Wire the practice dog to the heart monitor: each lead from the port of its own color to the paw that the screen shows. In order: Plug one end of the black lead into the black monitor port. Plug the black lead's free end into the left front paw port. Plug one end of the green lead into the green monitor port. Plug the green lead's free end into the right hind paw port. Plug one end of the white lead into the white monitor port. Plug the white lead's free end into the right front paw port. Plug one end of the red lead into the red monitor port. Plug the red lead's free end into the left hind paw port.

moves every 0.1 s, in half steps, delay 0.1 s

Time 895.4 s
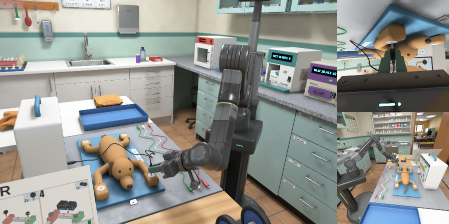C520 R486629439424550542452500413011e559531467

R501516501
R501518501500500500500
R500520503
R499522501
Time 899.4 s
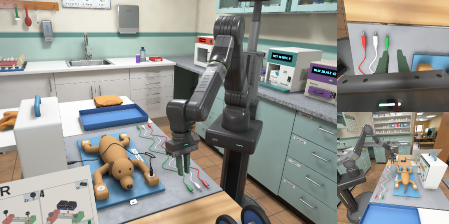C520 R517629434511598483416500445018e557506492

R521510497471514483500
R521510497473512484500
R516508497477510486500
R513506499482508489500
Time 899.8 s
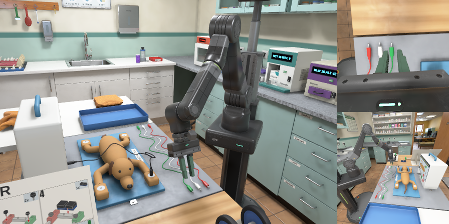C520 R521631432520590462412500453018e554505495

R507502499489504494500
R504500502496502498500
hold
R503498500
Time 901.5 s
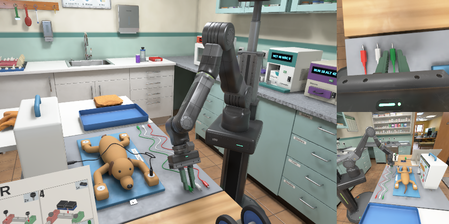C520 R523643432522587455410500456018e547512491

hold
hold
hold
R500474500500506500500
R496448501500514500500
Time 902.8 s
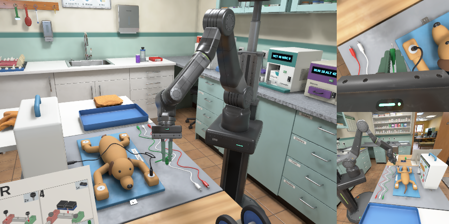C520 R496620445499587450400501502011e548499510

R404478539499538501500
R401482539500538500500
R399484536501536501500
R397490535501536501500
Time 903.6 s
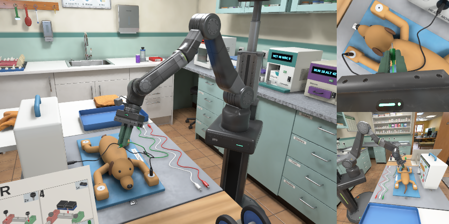C520 R451614461473586457416501554011e533507514

R398504526501538501500
R396510525500538503500
R400518519500536503500
R401530512500534500500
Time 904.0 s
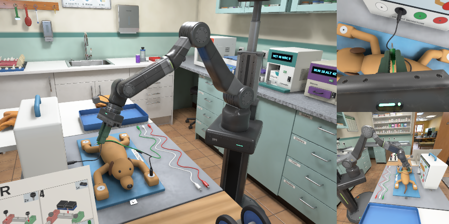C520 R427616467463587467434500575011e522517511

R415544500500532500500
R431554492500528503500
R453546489500520503500
R469532490500512503500
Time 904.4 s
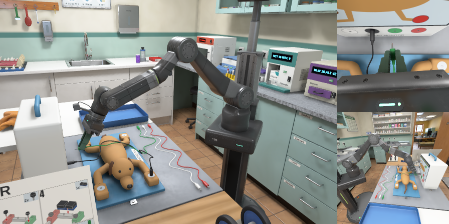C520 R410627467456587476453500588011e512532506

R488514495
R500504497
R504498499500500500500
R503498500
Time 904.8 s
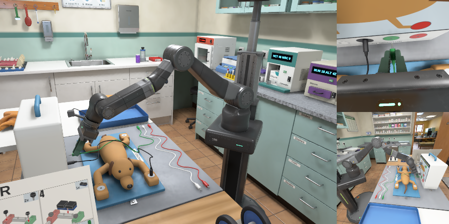C520 R406630466455586478456500590011e511535505

hold
hold
R499498499
R496496496
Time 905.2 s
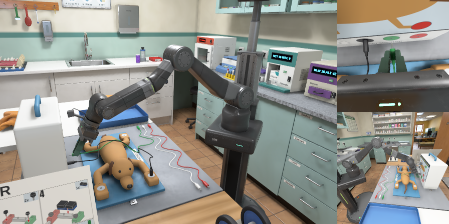C520 R406630466455586478456500590011e510535505

R492498494
R490498495
R489498494
R489496494
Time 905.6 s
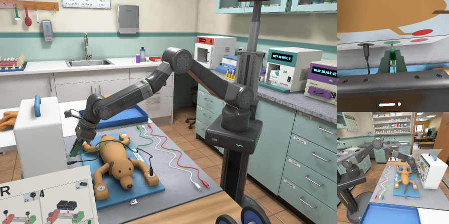C520 R404630464455587478456500590011e509538504

R486496493
R484498490
R482498492
R479498489
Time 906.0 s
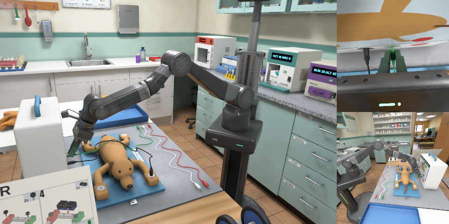C520 R402630463456587479456500590011e508542504

R481500490
hold
R493498495
R497498497
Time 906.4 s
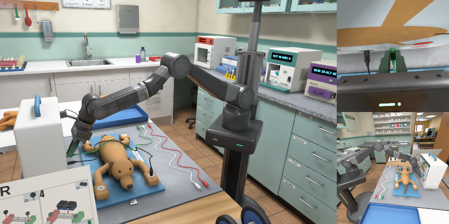C520 R401630463456587479456500590011e507543503

R500498500
R504498502
hold
hold
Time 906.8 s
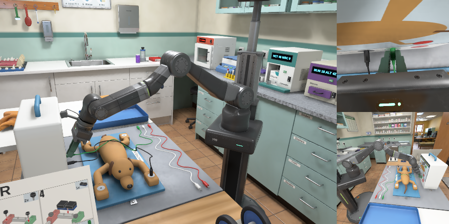C520 R401630463455587478456500590011e508541504

R504498502500500500510
R504498502500500500507
hold
hold
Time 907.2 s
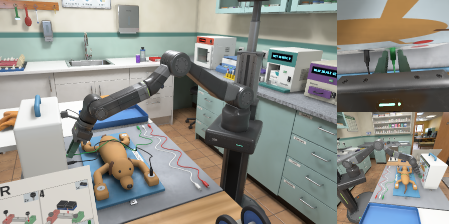C520 R401630463455587478456500590021e508541504

R504492502
R514474507
R525452516500502500500
R535436536500512500500
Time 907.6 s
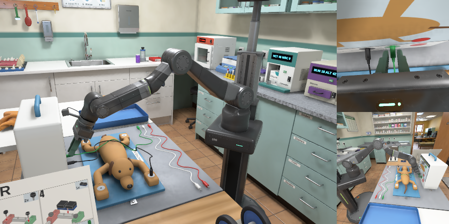C520 R403627464455587478456500590018e509539504

R542434556500522500500
R544444574500530500500
R543460582500536500500
R542478583500538500500
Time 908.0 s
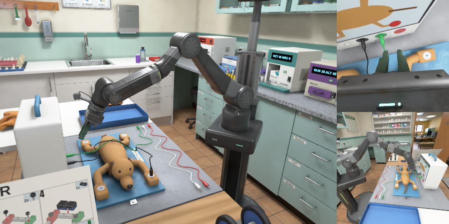C520 R412614477452586486473500596018e517523510

R543488585500536500500
R544494586500536500500
R544496586501538499500
R544498586501538499500
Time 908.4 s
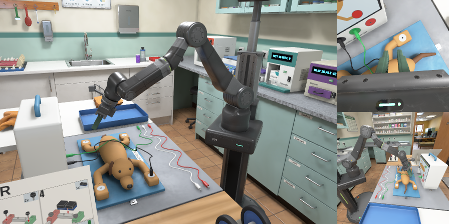C520 R421612496450587500501501600018e524512517

R546500585500538500500
R547498587500538500500
R547498587501538501500
R546498585500536500500
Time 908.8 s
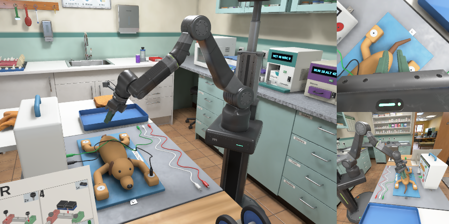C520 R432612517452586516533500595018e530505524

R546498585500536500500
R547500587501538499500
R547506584501538499500
R546514582500538500500
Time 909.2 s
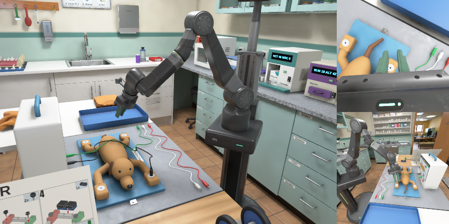C520 R440612533458587527555500584018e532502529

R547526581500538500500
R546538579501536499500
R543550576501536499500
R542558572500536500500
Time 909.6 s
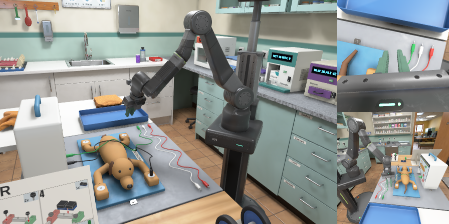C520 R450619550468587538576500565018e531501534

R539558565500534500500
R531546550500526500500
R522532534501516501500
R513516515501508501500
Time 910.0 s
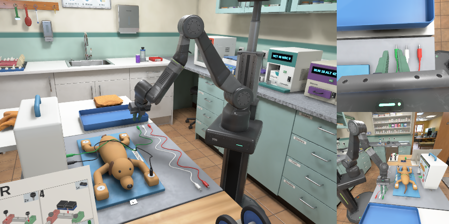C520 R458632564477587544589500546018e523506538

hold
R503498500
hold
R501500501
R503514500
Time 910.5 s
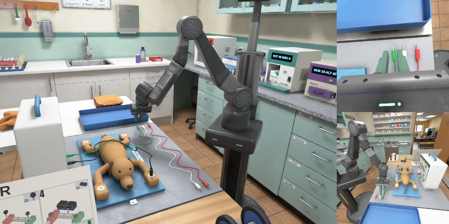C520 R458632564477587545589500545018e523506538

R503530500
R503536500
R501534501
R503530500
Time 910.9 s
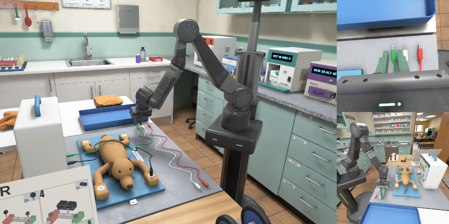C520 R458640564478586545589500545018e518511538

R503524500
R501512499
hold
R501498499
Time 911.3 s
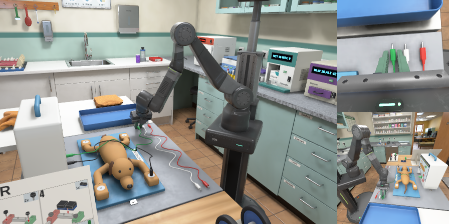C520 R458643564478587545589500545018e516513538

R503498500500502500482
hold
hold
hold
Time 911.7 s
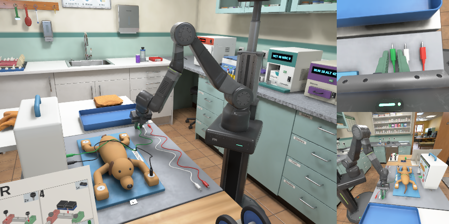C520 R458643564478587545590500544012e516513538

hold
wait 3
R503474500493502498500
R503448495486506493500
R502434475479510489500
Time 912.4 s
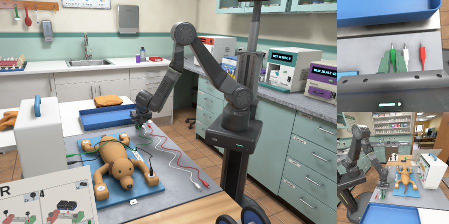C520 R458641564479588543590500544011e517511538

R498436446472512487500
R494448420470514487500
R492460403467514487500
R491468396465514488500
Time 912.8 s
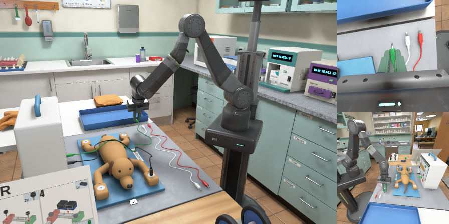C520 R457628554489596527593500536011e526504537

R489468397465514488500
R489468397465514488500
R487468397464514489500
R486468400464514492500
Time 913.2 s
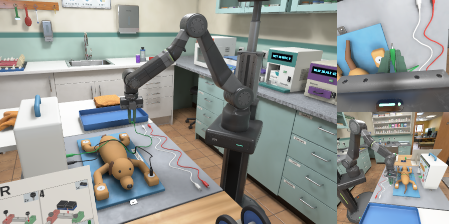C520 R454620528500600499597500525011e527504533

R485468404465514494500
R477472414465516494500
R466478426465516494500
R455484441463514495500
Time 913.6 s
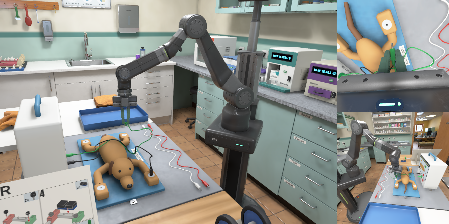C520 R450614510503597476599500516011e525506532

R446488454462514496500
R435494472463516498500
R426498486465516496500
R415504498465516499500
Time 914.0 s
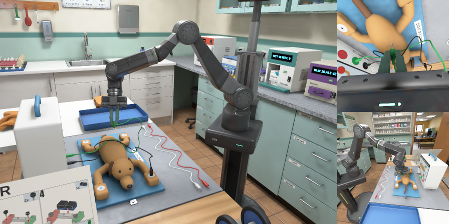C520 R438612499502587451600500505011e517512534

R407510510463516501500
R404512515464516502500
R408516517464514502500
R424532514466514504500
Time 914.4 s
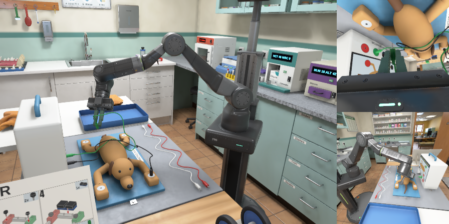C520 R416613500495569427600500493011e501531543

R445548511469514504500
R473550505476512503500
R493542504486508502500
R501524501
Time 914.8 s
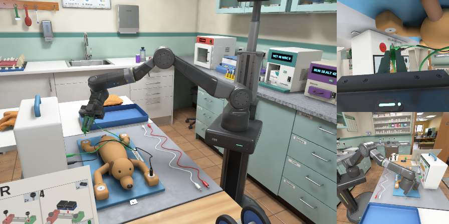C520 R405622501488553416599500486011e494542547

hold
R504500502500500500500
hold
hold
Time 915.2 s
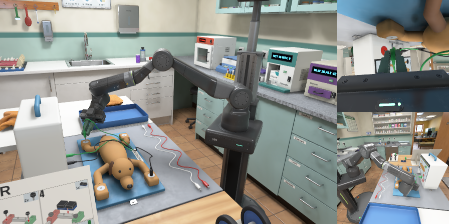C520 R405625501486551415599500484011e493544548

R501504501
R503510500499500501500
R503514500
R503514500
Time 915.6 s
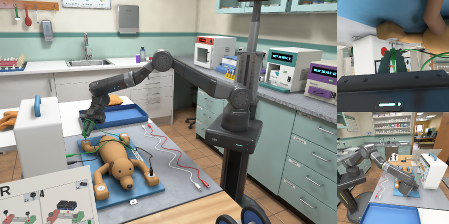C520 R405626501486551415599500484011e493545548

R503512500
R503512500
R503516500
R503520500
